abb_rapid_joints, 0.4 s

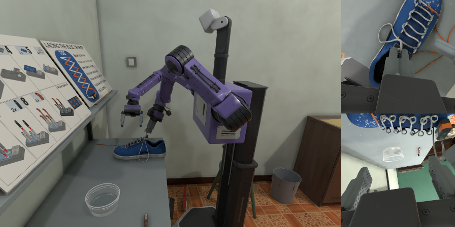R joints 127 51 38 107 -2 -47 107, 494 -121 178, 3 77 -64, -100 3 0, 94. L joints 137 -14 60 104 -50 -73 145, 395 -78 156, 41 18 -90, 39 -92 -1, 4. Torso joints 738. Base. Camera 379 862 567, -11 -94 -31, -99 10 2
T_ROB_R: MoveAbsJ [126.8,50.9,37.7,106.8,-2.2,-47.3,107.0], vmax, fine, tool0;
T_ROB_R: g_MoveTo 93.6;
T_ROB_L: MoveAbsJ [136.6,-13.9,59.8,103.7,-49.8,-72.9,145.1], vmax, fine, tool0;
T_ROB_L: g_MoveTo 4.4;
Set_torso [738.4];
Set_base [0.0,0.0,0.0];

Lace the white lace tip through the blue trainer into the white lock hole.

T_ROB_R: g_MoveTo 94.0;
T_ROB_L: MoveAbsJ [136.4,-14.2,59.5,103.7,-50.2,-72.4,145.3], vmax, fine, tool0;
T_ROB_L: g_MoveTo 0.0;
